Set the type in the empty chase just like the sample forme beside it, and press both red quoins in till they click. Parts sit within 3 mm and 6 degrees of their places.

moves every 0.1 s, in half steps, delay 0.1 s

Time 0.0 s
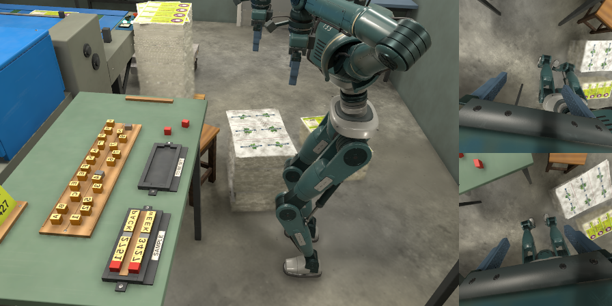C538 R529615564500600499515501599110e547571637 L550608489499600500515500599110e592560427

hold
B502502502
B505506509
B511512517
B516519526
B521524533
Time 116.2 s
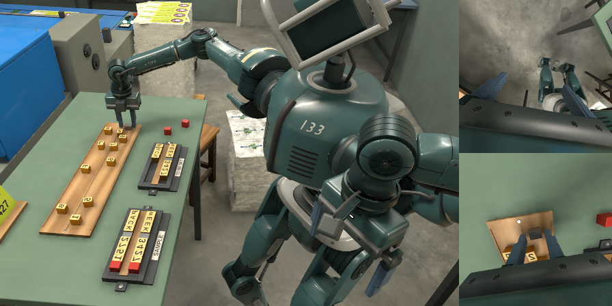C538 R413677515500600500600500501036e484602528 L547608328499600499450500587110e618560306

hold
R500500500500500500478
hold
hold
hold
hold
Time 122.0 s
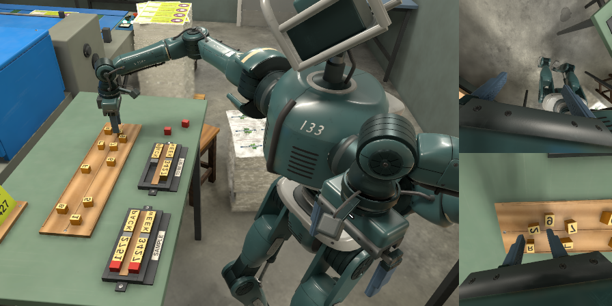C538 R406672505500600500511500401044e477600523 L546608328499600499450500587110e618560306

hold
R500500500501500502500
R500500500
hold
R500502500500500500490
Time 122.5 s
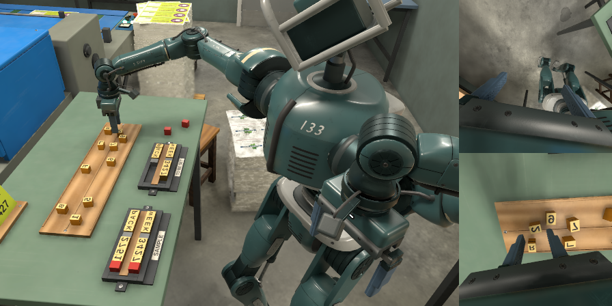C538 R406672505500600500511500401044e477600523 L547608328499600499450500587110e618560306

R502518499
R504532498
R504526498
R500510500500498500500
R500500500
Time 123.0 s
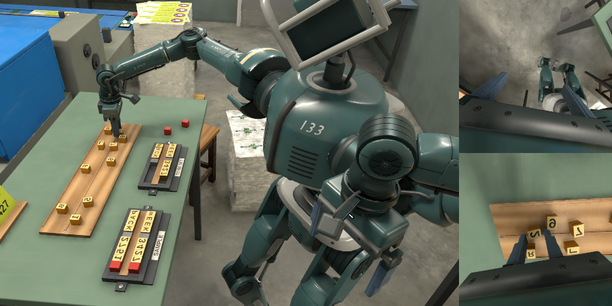C538 R407677505500600500511500401034e476600523 L546608328499600499450500587110e618560306

hold
R500500500500500500481
hold
R500500500
hold
R500494500
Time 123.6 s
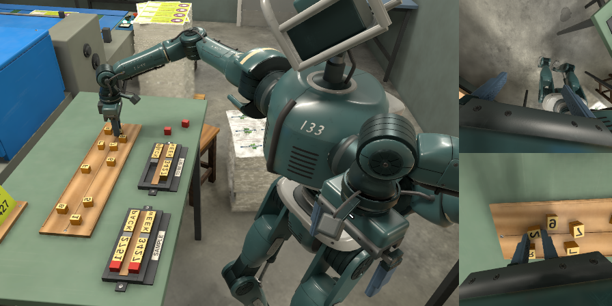C538 R407677505500600500512500401023e476600523 L547608328499600499450500587110e618560306

R500470500
R503448494500496500500
R524448469500474500500
R549460442503450501500
R563480428505434502500
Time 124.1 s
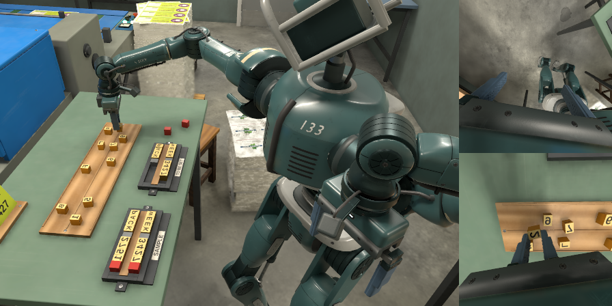C538 R409668502500600501520501402023e479600525 L546608328499600499450500587110e618560306

R569496420505428502500e527510513
R570506419503428501500e521510509
R569506418503428501500e514506506
R569504418502426504500e505504502
R569504418502426504500e500502500
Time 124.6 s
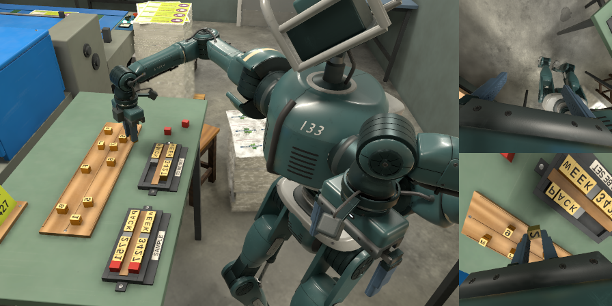C538 R429667479495600504580507440023e486602528 L546608328499600499450500587110e618560306

R569508418501428502500
R563512423499434503500
R544526447499454503500
R524536473498476501500
R510528490500490500500
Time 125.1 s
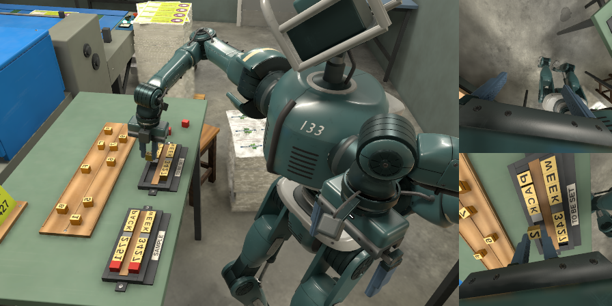C538 R443670461490599501599510489023e483602527 L547608328499600499450500587110e618560306

hold
R500500500500500500500
hold
R498500501
R499506503
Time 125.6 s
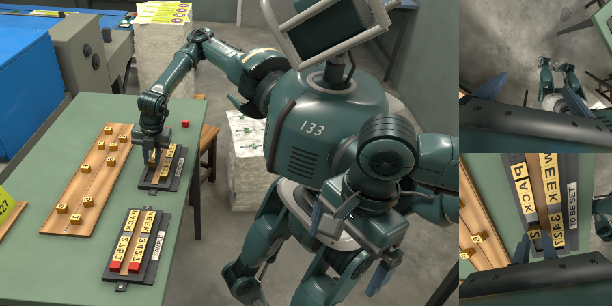C538 R445674460490599500599510494023e482602526 L547608328499600499450500587110e618560306

R500512504
R501512506
R503508505499500498500
R500508504499500489500
R497512504500500482500
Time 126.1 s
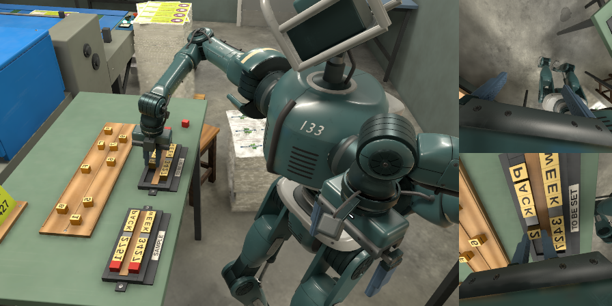C538 R445676461491600500599509494023e482602526 L547608328499600499450500587110e618560306

R497512504499500485500
R498508501
hold
R500500500
hold
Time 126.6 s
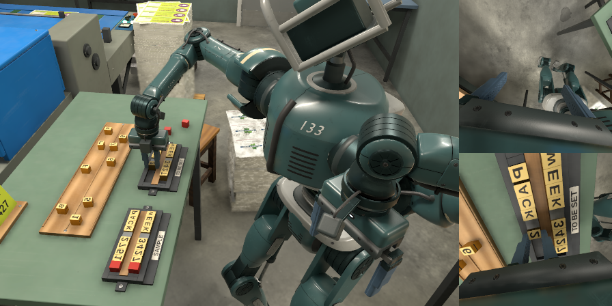C538 R444678462500600499600500494023e480601525 L547608328499600499450500587110e618560306

hold
R500500500500500500510
R500500500502500499509
hold
hold
R496486502
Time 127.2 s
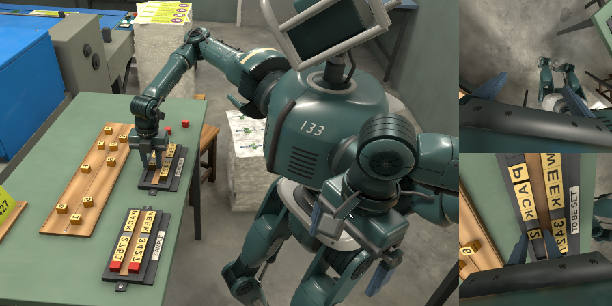C538 R444678462500600500600500494032e479601525 L547608328499600499450500587110e618560306

R491460505
R471454518498496501512
R439470539500490500500
R415486552500486500500
R407496556500484500500
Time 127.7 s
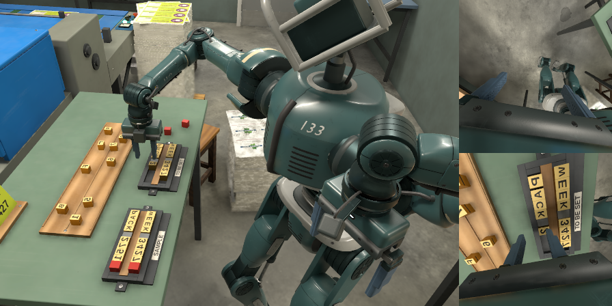C538 R438671466500600500600500497044e481601526 L547608328499600499450500587110e618560306

R407498556500484500500
R407498556502484499500
R418504550503486501500
R438512537501490502500e473490478
R462512522501494502500e481490485
